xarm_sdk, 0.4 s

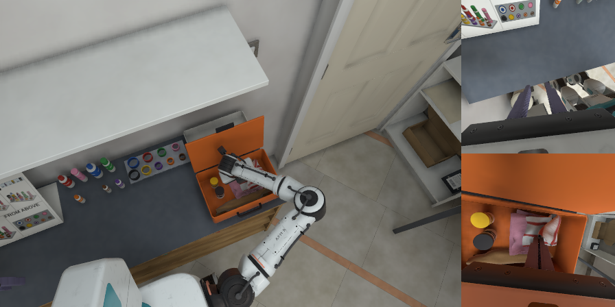R 420 -458 85, 5 -32 -95, -3 -95 32, 3. L 350 411 212, -2 -17 -98, -10 -98 17, 39. Base. Camera 57 -235 1281, 37 -16 -91, -40 -92 -1
right.set_servo_cartesian([420.1, -457.5, 85.3, 161.5, -3.1, -0.9])
right.set_gripper_position(18)
left.set_servo_cartesian([350.5, 410.5, 212.0, 170.0, -0.1, -6.0])
left.set_gripper_position(261)
base.move(0.0, 0.0, 0.0)

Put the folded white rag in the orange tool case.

right.set_servo_cartesian([421.7, -445.8, 68.5, 156.7, -3.1, -0.5])
right.set_gripper_position(9)
left.set_servo_cartesian([350.3, 410.4, 211.7, 170.0, -0.1, -6.0])
